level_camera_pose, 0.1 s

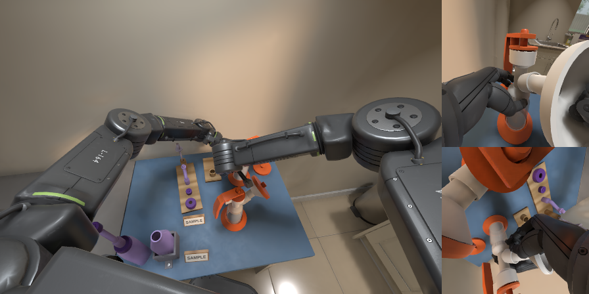R 56 507 353, 58 54 61, -69 73 1, 0, tips 11 35 102, 20 39 104, 5 42 106, -7 34 49, -18 34 46. L 77 557 407, 40 65 -64, -87 6 -48, 37, tips 19 -23 103, 23 -74 106, 4 -72 106, -8 -36 47, -18 -35 43. Base. Camera 660, 0 76 65, 100 0 0
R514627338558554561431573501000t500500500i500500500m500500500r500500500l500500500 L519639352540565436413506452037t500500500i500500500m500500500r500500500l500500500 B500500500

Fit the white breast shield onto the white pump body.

R516628340560554559432573502000t500501500i499498500m499495498r499501501 L518641351539565435412505452019t500464481i495535492m500532488r500501500
